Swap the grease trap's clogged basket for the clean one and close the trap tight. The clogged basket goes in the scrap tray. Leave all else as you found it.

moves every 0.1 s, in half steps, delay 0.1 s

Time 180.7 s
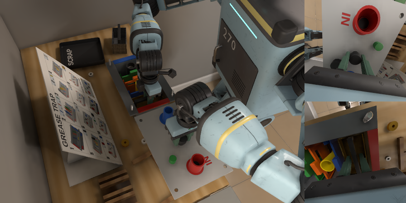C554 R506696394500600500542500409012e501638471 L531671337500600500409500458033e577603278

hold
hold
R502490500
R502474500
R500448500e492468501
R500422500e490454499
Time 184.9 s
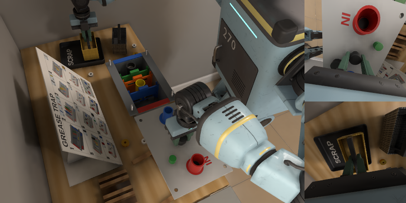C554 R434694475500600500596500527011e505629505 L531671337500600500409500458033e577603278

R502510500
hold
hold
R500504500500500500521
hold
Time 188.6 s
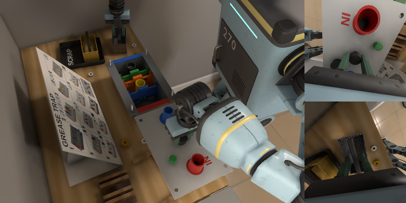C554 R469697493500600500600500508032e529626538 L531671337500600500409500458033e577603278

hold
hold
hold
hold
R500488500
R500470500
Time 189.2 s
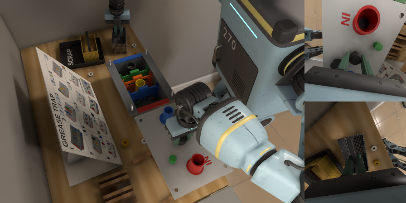C554 R469696493500600500600500508011e529626539 L531671337500600500409500458033e577603278

R503444493500504500500
R508418485500512500500e501472504
R513404464500520500500e494470499
R523406438500524500500
R530420415500526498500
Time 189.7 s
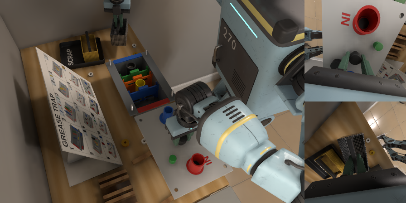C554 R472676485500600500600500495011e528620538 L531671337500600500409500458033e577603278

R534432402500528500500
R538446396500530500500
R541456389500532500500e448490449
R542466387500534498500e447490439
R542474385500536498500e445492429
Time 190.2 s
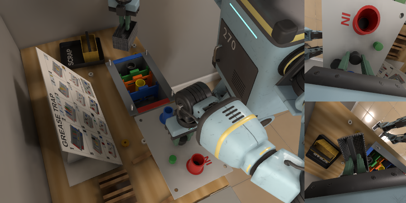C554 R482662457500600501594500467011e515618525 L531671337500600500409500458033e577603278

R542478385498536500500
R542486385500536500500
R542488383500536500500
R544492381500536500500 L500496500
R544498383498536500500e465494396
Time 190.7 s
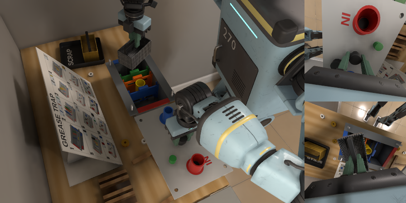C554 R494658425500600501578501438011e502617500 L531671337500600500409500458033e577603278

R540504387498536500500
R538508396500534500500
R535512406500532500500
R529520423498530500500
R522528442498528500500
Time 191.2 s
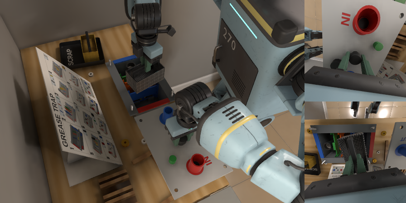C554 R504661398500600501556500417011e498618474 L531671337500600500409500458033e577603278

R513530466500524500500
R506526487500522500500
R502520498500516500500
hold
hold
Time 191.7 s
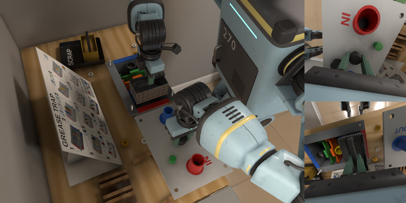C554 R506667394500600501541501409011e498621470 L531671337500600500409500458033e577603278

hold
hold
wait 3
R500510502
R501524504
R501540504500498500500
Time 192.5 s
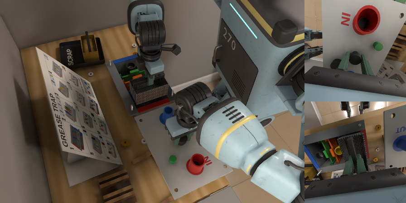C554 R506669394500600501541500409011e498622470 L531671337500600500409500458033e577603278

R500550502e503522506
R500556502e503524506
R500556500e505526503
R500558500e505528503
R500554500
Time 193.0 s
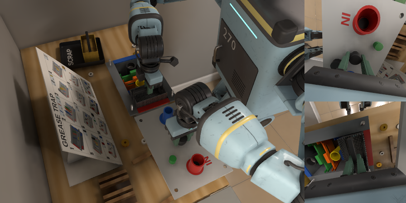C554 R506684394500600500542500409011e499629471 L531671337500600500409500458033e577603278

R500552500
R500546500
R502536500
R502524502
R500512502
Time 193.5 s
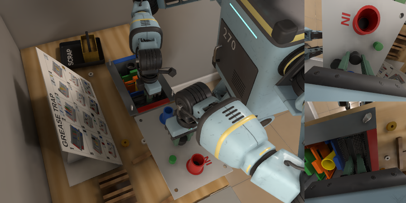C554 R506695394500600500542500409011e501635471 L531671337500600500409500458033e577603278

hold
R500502500
hold
R500500500
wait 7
R500498500500500500529
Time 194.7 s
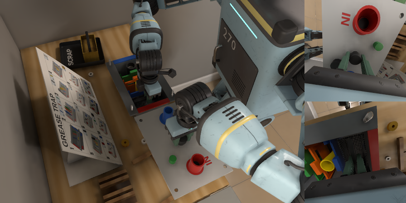C554 R506696394500600500542500409011e501636471 L531671337500600500409500458033e577603278

R500500500
hold
hold
hold
R500486500
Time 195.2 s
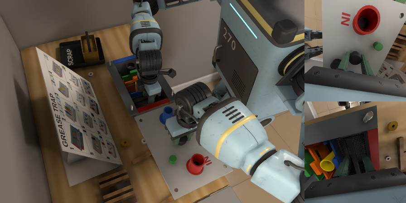C554 R506696394500600500542500409040e501636471 L531671337500600500409500458033e577603278

R500462502
R500428502 L494496515
R500396500 L485496536
R489402524 L471496565
R472436561 L460494587
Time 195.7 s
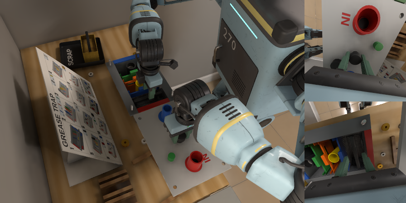C554 R506678394499600500542500409040e499626473 L529671342500600500409500458033e570603282

R456466591e501474591 L454494602e407490572
R449476606 L455494607e412490579
R445480613 L455496606e419494586
R445482613 L454496604e428498589
R445484611500502500500 L454496604e436500592
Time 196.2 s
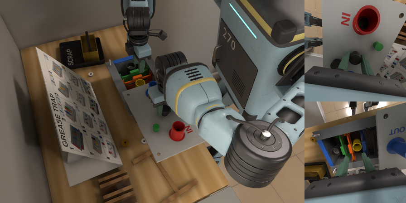C554 R493670420500600500542500409040e502621500 L516671369501600499409500458033e547602304

R445486613 L455498606e443504597
R444486615 L455500606500502502500e450506600
R445486611 L454500604e458508601
R450488602 L456502599e466512600
R456488591 L457500593e473512597
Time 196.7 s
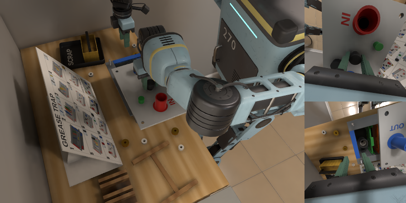C554 R478666450500600500541500409040e512618521 L504671398500600499409500459033e533604332

R462492576 L464506576e484514583
R469492563 L474512558e489514566
R477492548 L483516535e496512541
R485498535 L494526513e496518517
R491498520 L498528500e498516502
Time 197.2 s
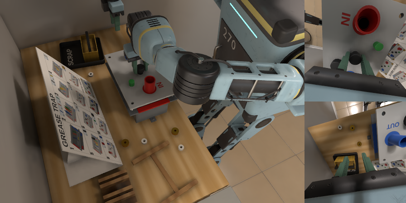C554 R469664468500600500541500409040e518617528 L496675414500600500409500459033e531608347

L499530496e498516500
L500526498e500516502
L500524500e500514502
L500516500e500508502
Le500504500
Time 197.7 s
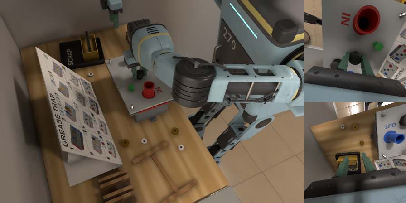C554 R468664470500600500541500409040e518617528 L496683414500600500409500459033e530612348

R500498500
hold
L500496500
hold
hold
hold
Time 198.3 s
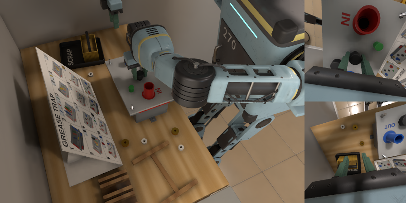C554 R468664470500600500541500409040e518617528 L496683414500600500409500459033e530612347

hold
L500500500500500500513
hold
hold
hold
R503506504500502500500 L500490500
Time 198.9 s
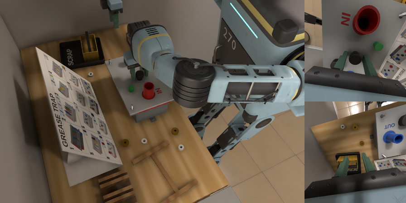C554 R468663470500600500541500409040e518617528 L496683414500600500409500459046e530612347

R507514509500506500500 L500466500
R515526518500510500500 L503444490500502500500
R522540525500512500500 L504434469500504500500
R527554533500512500500 L506440441500508500500e510460440
R532562538500512500500 L507456408500512500500e518466413
